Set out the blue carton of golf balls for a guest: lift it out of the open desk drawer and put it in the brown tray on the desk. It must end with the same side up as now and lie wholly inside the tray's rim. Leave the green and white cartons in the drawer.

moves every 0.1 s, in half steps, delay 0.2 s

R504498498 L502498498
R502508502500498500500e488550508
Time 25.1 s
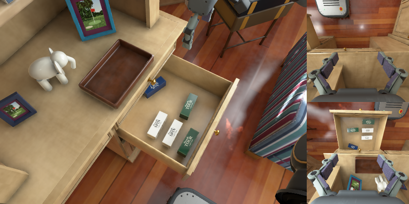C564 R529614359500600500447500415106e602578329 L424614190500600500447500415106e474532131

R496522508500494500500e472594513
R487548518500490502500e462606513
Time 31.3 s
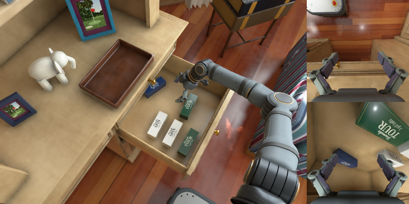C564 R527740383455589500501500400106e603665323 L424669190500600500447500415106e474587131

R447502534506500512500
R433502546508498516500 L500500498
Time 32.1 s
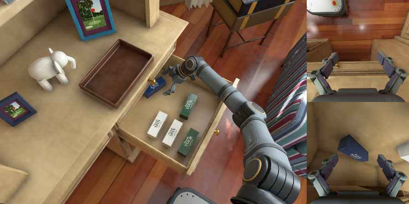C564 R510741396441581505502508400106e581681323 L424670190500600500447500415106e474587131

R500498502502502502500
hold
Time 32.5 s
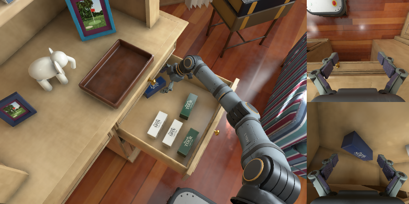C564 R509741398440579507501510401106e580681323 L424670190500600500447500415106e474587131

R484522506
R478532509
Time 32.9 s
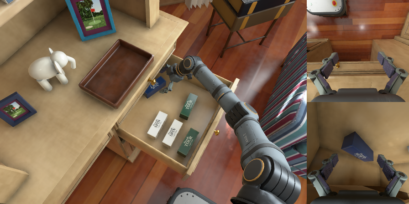C564 R506744399439579507501510401106e574682323 L424670190500600500447500415106e474587131

R484522506
R488514502
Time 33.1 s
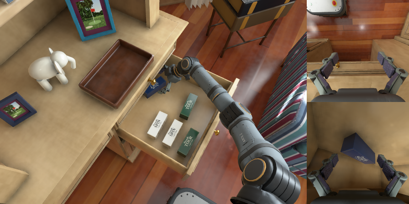C564 R505747400439579507501510401106e570682323 L424670190500600500447500415106e474587131

hold
hold
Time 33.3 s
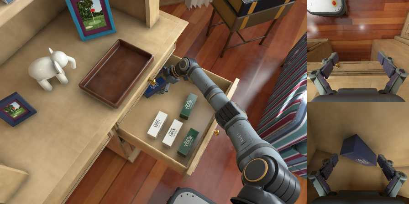C564 R504749401439579507501510401106e566682324 L424670190500600500447500415106e474587131

R502498500502500500478
hold
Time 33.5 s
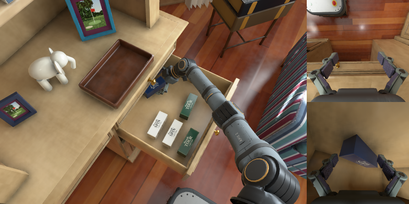C564 R503749401439579507501510401106e566682324 L424670190500600500447500415106e474587131

hold
hold
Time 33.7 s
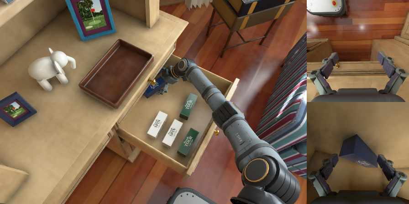C564 R503750401439579508502511401104e566682324 L424670190500600500447500415106e474587131

hold
hold
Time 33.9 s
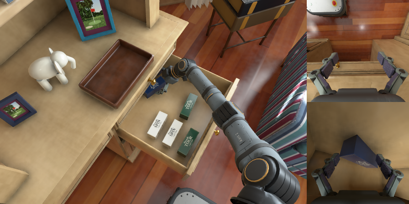C564 R503750401439579508502511401089e566682324 L424670190500600500447500415106e474587131

R502496498500500500487
hold
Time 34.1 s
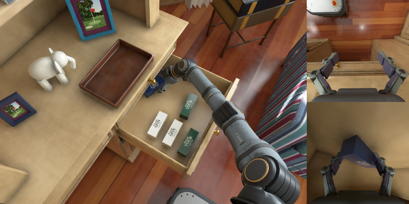C564 R503750401439579508501511401084e566682324 L424670190500600500447500415106e474587131

hold
hold
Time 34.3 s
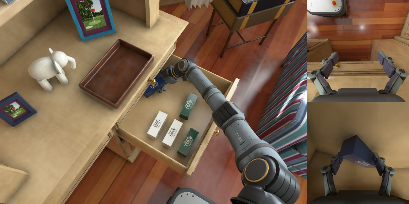C564 R503749401440579508501511401076e566682324 L424670190500600500447500415106e474587131

R500498498500502500490
R500498498500502500487
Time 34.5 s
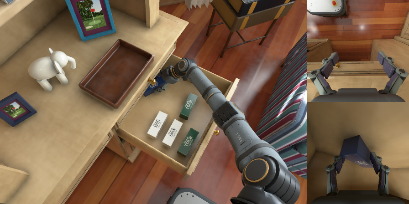C564 R503749401440579508502511401071e566682324 L424670190500600500447500415106e474587131

hold
hold
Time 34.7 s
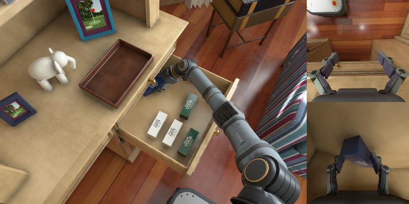C564 R503749401440579508501511401059e567682324 L424670190500600500447500415106e474587131

R500500498500500500490
R500500498500500500490
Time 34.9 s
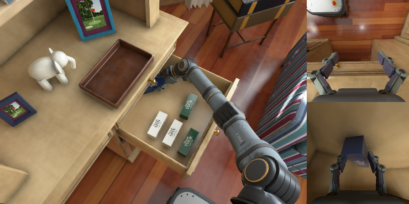C564 R503749401440579508501511401058e567682324 L424670190500600500447500415106e474587131

R500500500500500500490
R500502498500500500490
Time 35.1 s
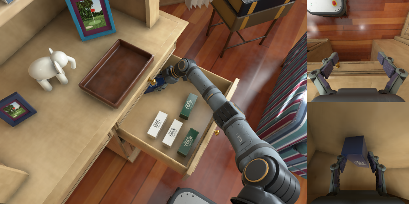C564 R503749401440579508501511401053e567682324 L424670190500600500447500415106e474587131

R500502500500500500490
R500502498500500500490
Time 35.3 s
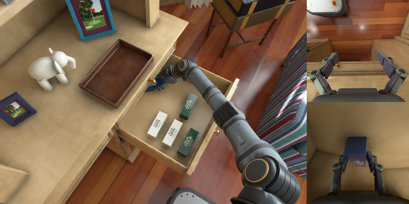C564 R503749401440579508501511401051e566682324 L424670190500600500447500415106e474587131

R500502498500500500490
R500502498500502500490
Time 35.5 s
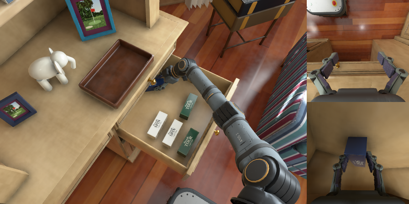C564 R503749401439579508502511401048e566682324 L424670190500600500447500415106e474587131

R500504498500502500490
R500504498500502500490
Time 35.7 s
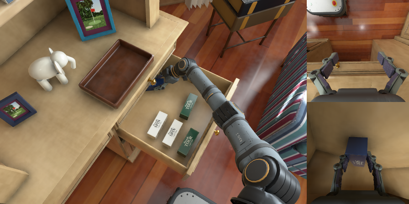C564 R503749401439579507502511401046e566682324 L424670190500600500447500415106e474587131

hold
hold
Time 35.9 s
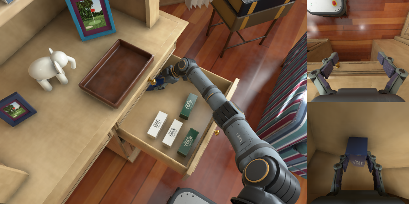C564 R503749401440579508501510401046e566682324 L424670190500600500447500415106e474587131

R508490492500500500500
R517474481500496500500
R529458461498488500500
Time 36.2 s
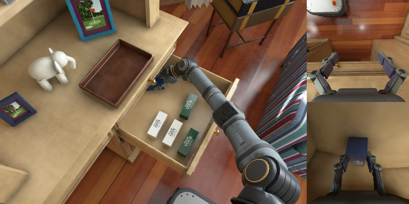C564 R503749401440579508501510401046e567682324 L424670190500600500447500415106e474587131

R534448443496476502490
R536448425496466500490
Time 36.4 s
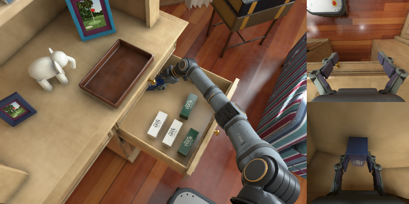C564 R505747399440580507502510401045e574683323 L424670190500600500447500415106e474587131

R534454417496458500490
R530458415496454500500
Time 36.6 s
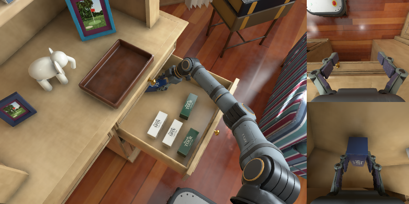C564 R508742394440580502510510401044e582682322 L424669190500600500447500415106e474587131

R528460419494452500500
R526462421494452500500
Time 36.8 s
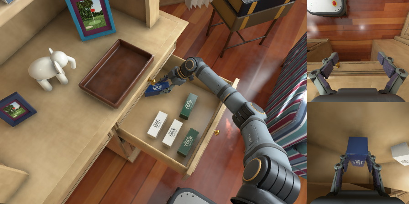C564 R511739386441580494522509403044e589679322 L424670190500600500447500415106e474587131

R526462425496454500500
R524464429496456500500
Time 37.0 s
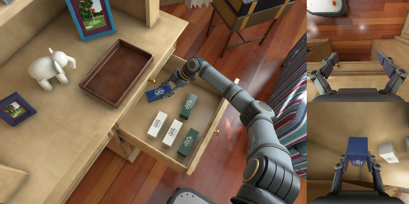C564 R514735378443580482539507408044e593676322 L424670190500600500447500415106e474587131

R522468437496460500500
R517474451496470500500
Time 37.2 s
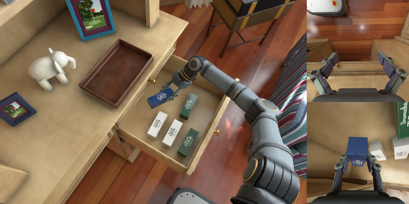C564 R515733373445580476549507413044e596673323 L424670190500600500447500415106e474587131

R511480464498478500500
R507486480
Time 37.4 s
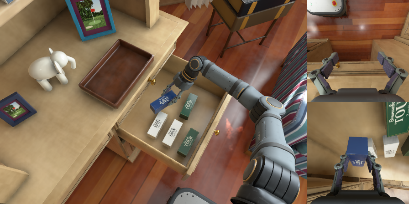C564 R517730366449580467560505420044e598671323 L424670190500600500447500415106e474587131

hold
hold
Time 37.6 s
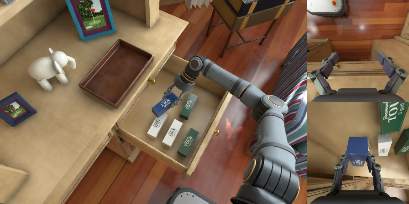C564 R518729364451580465564505423044e598670324 L424670190500600500447500415106e474587131

hold
hold
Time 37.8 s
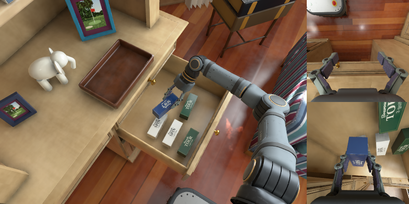C564 R518729364451580464564505424044e599669324 L424670190500600500447500415106e474587131

hold
R500494498 L502496498
R500486498e498494500 L502488498e500492500
R500474498e498482500 L500476498e500478500
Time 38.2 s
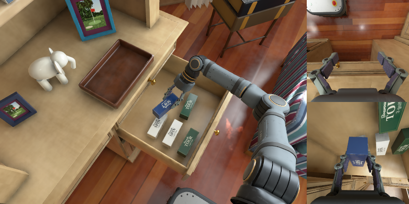C564 R518729364451580464564505424044e599669324 L424669190500600500447500415106e474587131

R502462500e496468500 L500464496e498464500
R502450498e498456500 L500454496e498452502
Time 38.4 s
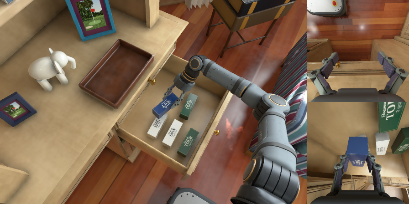C564 R518727364451580464564505424044e599668324 L424668190500600500447500415106e474585131

R502440498e500446502 L502444498e502446504
R502436498e502442502 L502438498e504444506
